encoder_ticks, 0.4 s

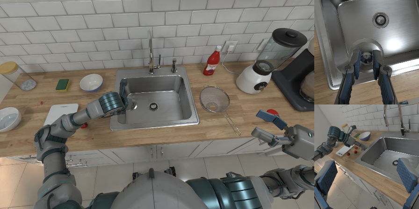R joints 4 53 83 142 -50 86 29, 213 -328 1284, 71 69 -13, 62 -71 -35, 96. L joints 74 33 -58 125 -122 101 58, 479 75 1061, 52 -17 -84, -32 -95 0, 19. Torso joints 358. Base. Camera 79 -14 1648, 54 -7 -84, -14 -99 0
2092,2649,2993,3659,1475,3021,2376,96,2885,2425,1391,3471,657,3199,2707,19,358,0,0,2048

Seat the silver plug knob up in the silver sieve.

2092,2652,2991,3663,1473,3016,2380,96,2883,2430,1393,3472,659,3196,2704,0,358,-14,-103,2048
